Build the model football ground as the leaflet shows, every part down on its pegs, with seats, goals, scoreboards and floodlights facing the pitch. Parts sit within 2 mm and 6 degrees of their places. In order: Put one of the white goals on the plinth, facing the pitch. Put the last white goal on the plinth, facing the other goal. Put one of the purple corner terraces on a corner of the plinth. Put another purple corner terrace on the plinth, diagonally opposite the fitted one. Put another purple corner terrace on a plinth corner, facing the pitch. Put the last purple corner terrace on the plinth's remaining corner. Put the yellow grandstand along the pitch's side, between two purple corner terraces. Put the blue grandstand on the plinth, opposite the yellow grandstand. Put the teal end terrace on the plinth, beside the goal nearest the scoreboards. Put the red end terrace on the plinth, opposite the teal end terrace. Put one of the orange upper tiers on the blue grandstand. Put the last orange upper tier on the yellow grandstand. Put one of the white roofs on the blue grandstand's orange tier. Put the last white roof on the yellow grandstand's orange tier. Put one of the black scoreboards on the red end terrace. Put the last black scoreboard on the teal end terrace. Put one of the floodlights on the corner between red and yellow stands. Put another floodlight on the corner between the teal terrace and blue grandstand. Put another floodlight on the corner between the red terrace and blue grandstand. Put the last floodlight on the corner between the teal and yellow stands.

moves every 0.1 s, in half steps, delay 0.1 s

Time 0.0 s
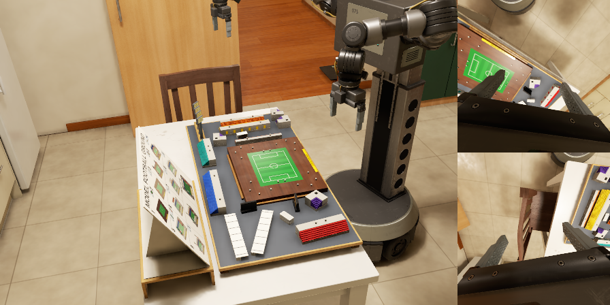C534 R481682775500600500553500415110e537599803 L588698583500600500553500415110e647612580

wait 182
B500500503
B500500512
B500500524
R500498496 L503500497 B500500537
B500500547
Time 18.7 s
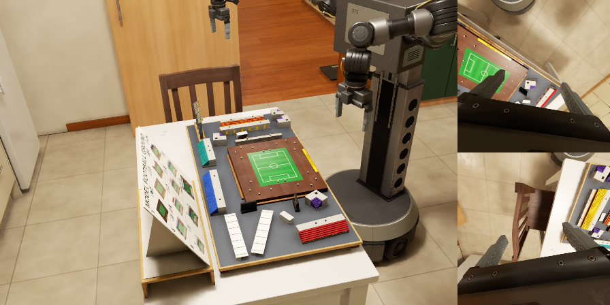C534 R479682767500600500557500418110e534599799 L595697581500600500557500417110e652612580

R502498495 L505502496 B500500556
R501500497 B500500565
B500500571
R501498497 B500500575
L502500499 B500500578
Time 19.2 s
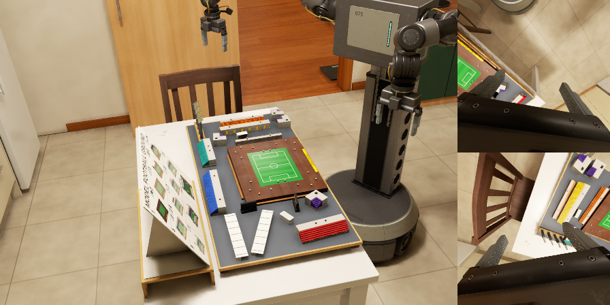C534 R474682724500600500574500433110e521599770 L630698570500600500574500433110e684612582

B500500578
B500500578
L501498502 B500500575
B500500568
R499500503 B500500562
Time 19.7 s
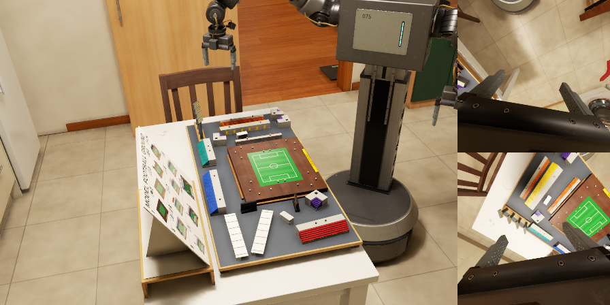C534 R483682672500600500590500456110e514599729 L675698568500600500590500456110e724612595

B500500553
B500500543
R497500503 L496500501 B500500533
B500500520
R497502503 L496498500 B501500509
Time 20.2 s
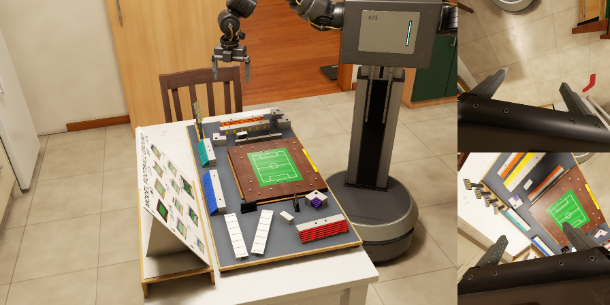C534 R494682644500600500596500472110e516599703 L701698573500600500596500472110e746612610

R498502505 L496498500 B506500501
B515500499
B526500499
B536500499
B546500499
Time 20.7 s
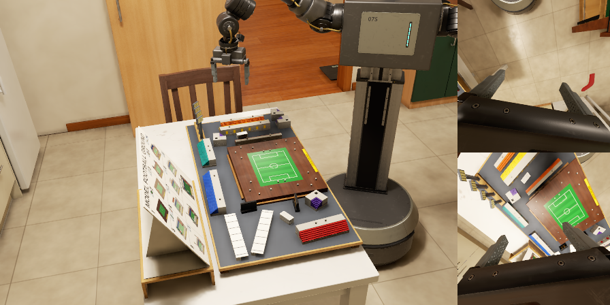C534 R492682636500600500596500472110e514599696 L699697566500600500596500472110e746612605

B554500499
B561500499
B565500499
B567500499
B567500499
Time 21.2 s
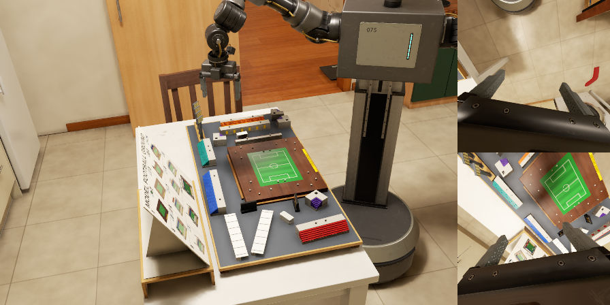C534 R483682606500600500596500472110e506599667 L690697536500600500596500472110e738612576

B567500499
B563500500
B559500500
B551500499
B543500499
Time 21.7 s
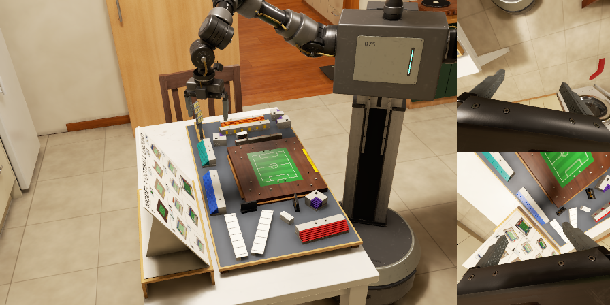C534 R473682573500600500596500472110e497599635 L681698502500600501596500472110e728612543

B533500500
B523500500
B512500500
B503500498
B500500493
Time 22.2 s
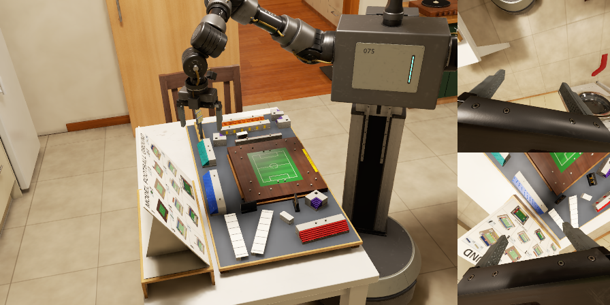C534 R470683561500600500596500472110e492599619 L677698490500600501596500472110e723612528

B500500486
B500500479
R495502498 B499500471
R496502501 L496500500 B500500464
B500500458
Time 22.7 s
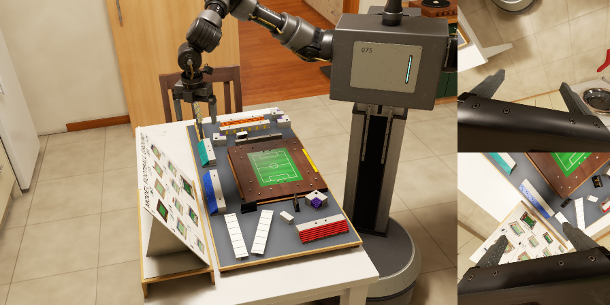C534 R464682574500600500594500465110e491599628 L665698487500600500594500465110e716612523

B500500453
B500500446
B500500440
R498500501 L497500499 B500500436
B500500432
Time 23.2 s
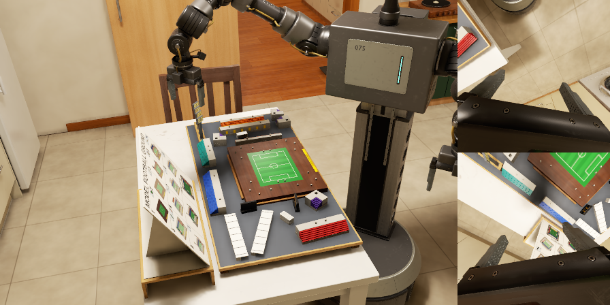C534 R454682608500600500585500447110e491599655 L634698484500600500585500447110e692612509

B500500427
R501500504 B500500423
B500500421
B500500417
B500500416
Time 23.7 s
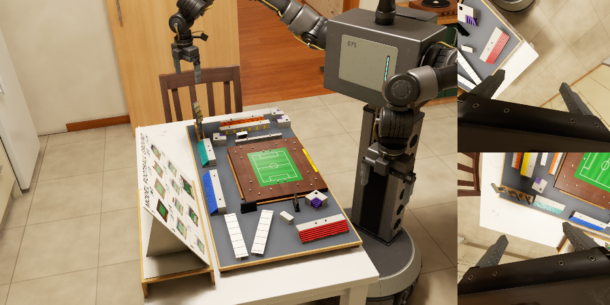C534 R452682660500600500567500426110e500599694 L590698491500600500567500426110e653612499

B500500415
B500500415
B500500414
B500500414
B500500417
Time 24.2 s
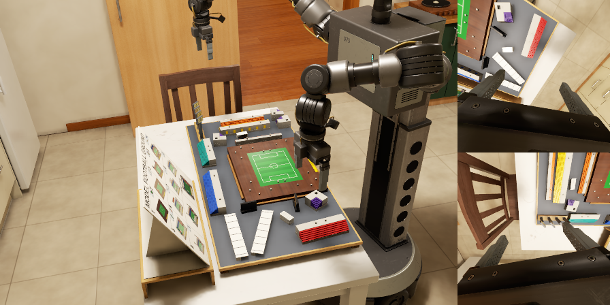C534 R467682717500600500540500408110e523599734 L544698512500600500540500408110e607612500

B500500419
B500500419
B500500423
B500500427
B500500431
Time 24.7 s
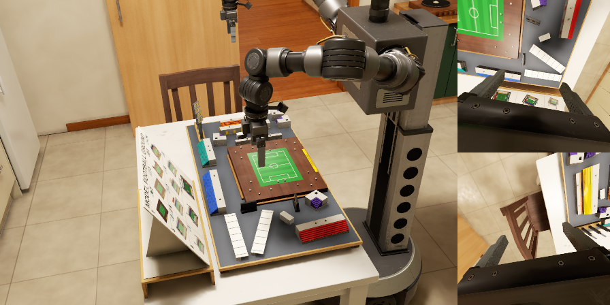C534 R496682763500600500512500401110e555599763 L510698544500600500511500401110e566612514

B500500435
R499498498 B500500441
B500500447
B500500452
L501500497 B500500458
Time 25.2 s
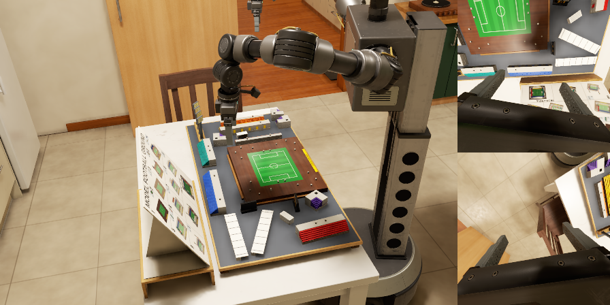C534 R526682791500600500489500401110e585599778 L491697575500600500489500401110e538612534

R499500498 B500500464
B500500472
L501500497 B500500478
R499498498 B500500485
R497498497 L500500496 B500500493
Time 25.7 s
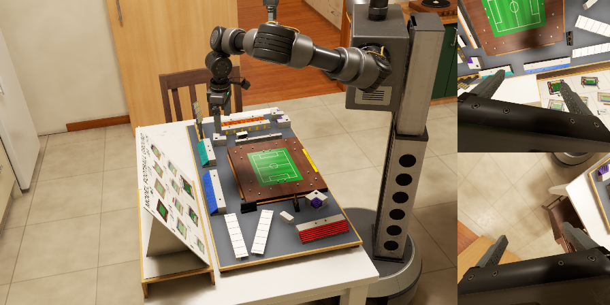C534 R543682802500600500478500402110e602599783 L485697591500600500478500403110e525612546

hold
hold
hold
hold
hold
hold
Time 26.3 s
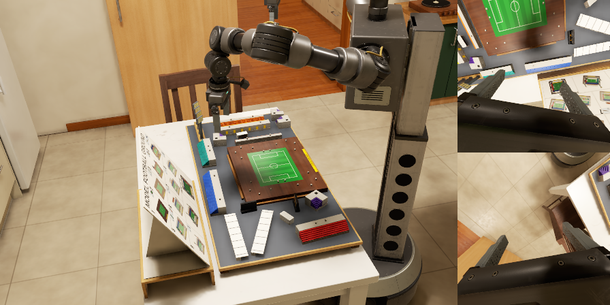C534 R544682802500600500477500403110e603599783 L484697591500600500477500403110e524612547

hold
L509508490500510500460
L518518480500522500460
L535534463500542500460
L547546450500556500500
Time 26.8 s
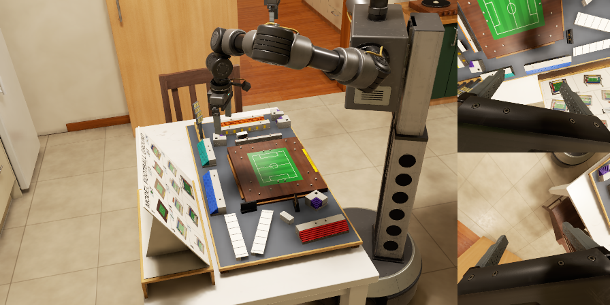C534 R544682802500600500477500403110e603599783 L486699590500600500470500404110e525613545

L554552441500566500466
L557556437500570500500e530526433
L559558437500570500500e531538430
L560558439500572500500e533552425
L559558437500572500500
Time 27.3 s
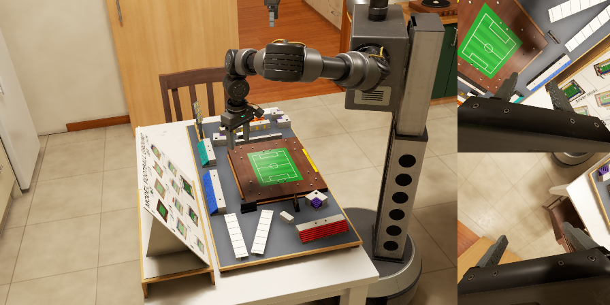C534 R544682802500600500477500403110e603599783 L499712576500600500424500435062e532620529

L557556437500570500500
L559556437499570498500
L559556437500572500500e552560435
L557558437500572500500e556564438
L559558437500572500500e561562442
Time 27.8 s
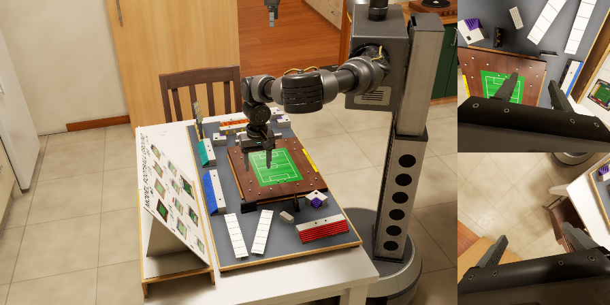C534 R544682802500600500477500403110e603599783 L515727560500600500400500492062e543634512

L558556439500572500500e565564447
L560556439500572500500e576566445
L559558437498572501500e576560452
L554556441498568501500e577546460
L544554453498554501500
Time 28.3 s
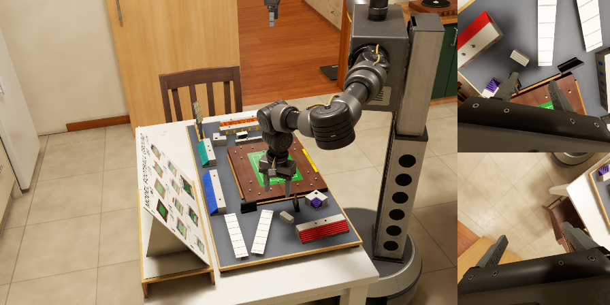C534 R544682802500600500477500403110e603599783 L530742544500600500415500553062e561650498

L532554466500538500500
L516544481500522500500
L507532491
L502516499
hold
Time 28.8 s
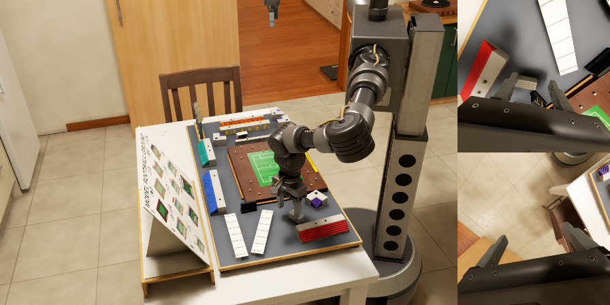C534 R544682802500600500477500403110e603599783 L537754537500600500435500576062e569655494

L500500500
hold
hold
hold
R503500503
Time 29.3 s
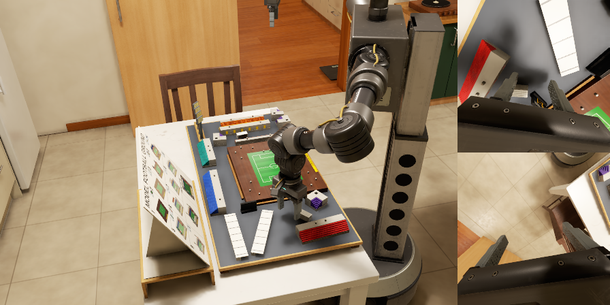C534 R544682802500600500477500403110e603599783 L537754537500600500435500576062e569655494

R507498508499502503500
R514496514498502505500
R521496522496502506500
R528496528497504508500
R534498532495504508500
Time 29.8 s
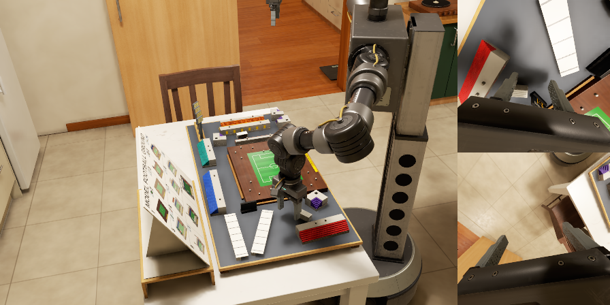C534 R546682805497600498476498403110e607600785 L537754537500600500434500576062e569655494

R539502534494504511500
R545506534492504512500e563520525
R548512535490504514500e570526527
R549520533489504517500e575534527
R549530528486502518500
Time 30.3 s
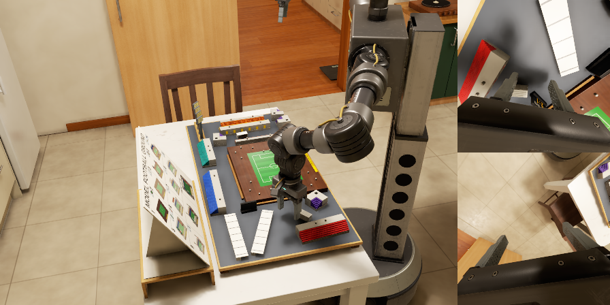C534 R556682813487599492473489404110e622605791 L537754537500600500434500576062e569655494

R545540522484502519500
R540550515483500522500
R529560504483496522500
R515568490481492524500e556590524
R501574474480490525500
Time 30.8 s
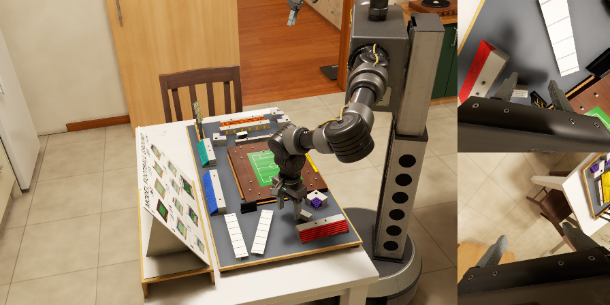C534 R567693818470593478477471407110e641622799 L537754537500600500434500576062e569655494

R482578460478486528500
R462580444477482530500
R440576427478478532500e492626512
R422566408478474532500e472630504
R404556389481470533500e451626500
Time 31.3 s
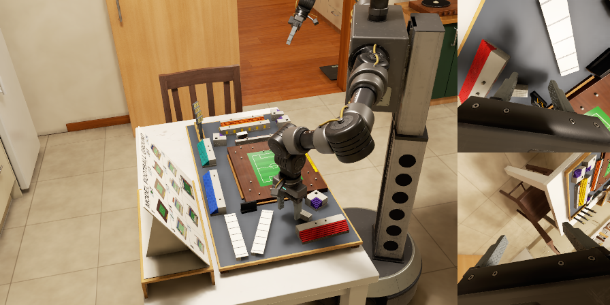C534 R561713807453577456499450413110e646650804 L537754537500600500434500576062e569655494

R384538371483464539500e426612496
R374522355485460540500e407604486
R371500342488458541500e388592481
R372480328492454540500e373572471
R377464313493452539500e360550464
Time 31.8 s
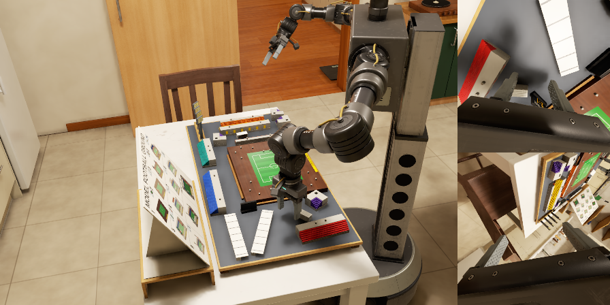C534 R533721773451553430543445428110e627678801 L537754537500600500434500576062e569655494

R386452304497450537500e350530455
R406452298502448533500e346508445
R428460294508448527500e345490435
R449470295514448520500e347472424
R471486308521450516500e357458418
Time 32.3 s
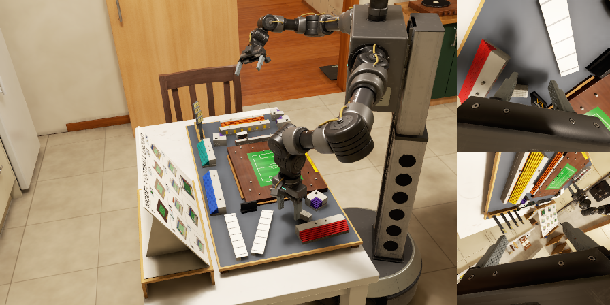C534 R507711722474540412583463459110e588684788 L537754537500600500434500576062e569655494

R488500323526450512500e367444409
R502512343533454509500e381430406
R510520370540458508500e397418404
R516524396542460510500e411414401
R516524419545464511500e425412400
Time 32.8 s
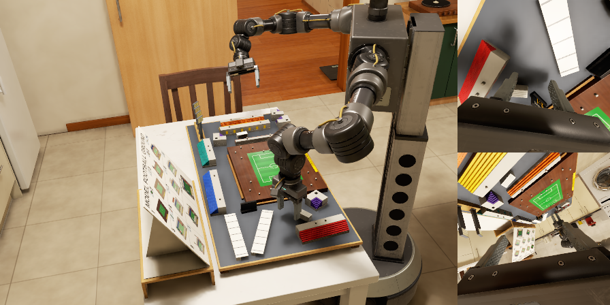C534 R504712679506560420597479491110e556669765 L537754537500600500434500576062e569655494

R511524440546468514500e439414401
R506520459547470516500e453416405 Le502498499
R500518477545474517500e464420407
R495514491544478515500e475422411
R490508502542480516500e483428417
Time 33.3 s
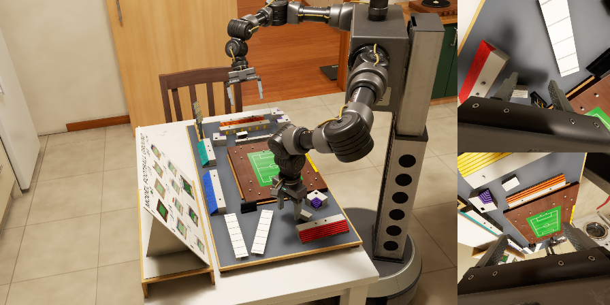C534 R507718665515587453599490513110e542648740 L537754537500600500434500576062e569655494

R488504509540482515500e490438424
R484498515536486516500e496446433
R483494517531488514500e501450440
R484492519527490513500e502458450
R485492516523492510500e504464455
